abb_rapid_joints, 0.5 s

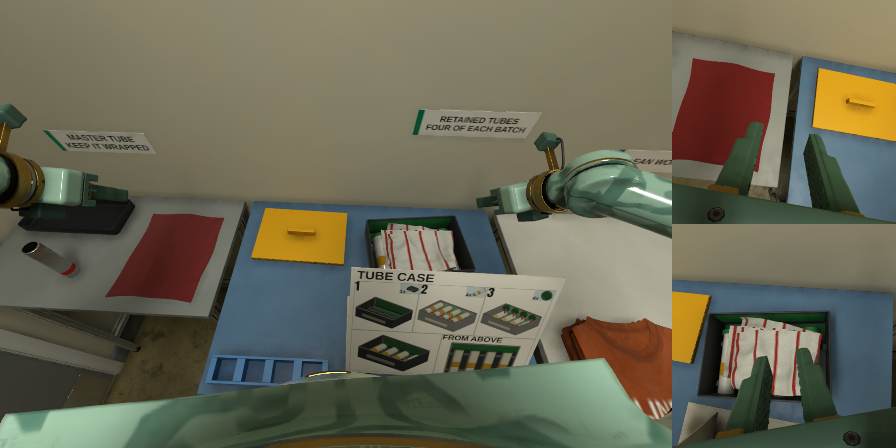R joints 26 76 -43 119 67 -58 51, 442 -358 321, 57 13 -81, 20 -98 -2, 22. L joints 32 80 -36 123 84 -70 50, 445 365 404, 56 -13 -82, -20 -98 1, 36. Torso joints 557. Base. Camera 90 -6 765, 58 -5 -81, -8 -100 0
T_ROB_R: MoveAbsJ [25.5,76.4,-42.8,119.1,67.0,-57.9,50.9], vmax, fine, tool0;
T_ROB_R: g_MoveTo 21.7;
T_ROB_L: MoveAbsJ [32.4,80.1,-35.6,122.7,83.7,-70.5,50.4], vmax, fine, tool0;
T_ROB_L: g_MoveTo 36.0;
Set_torso [557.1];
Set_base [0.0,0.0,0.0];

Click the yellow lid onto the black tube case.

T_ROB_R: MoveAbsJ [25.6,76.4,-42.8,118.8,67.2,-57.8,50.6], vmax, fine, tool0;
T_ROB_L: MoveAbsJ [32.5,80.0,-35.6,122.9,83.6,-70.7,50.7], vmax, fine, tool0;
Set_base [3.5,-14.7,-6.4];
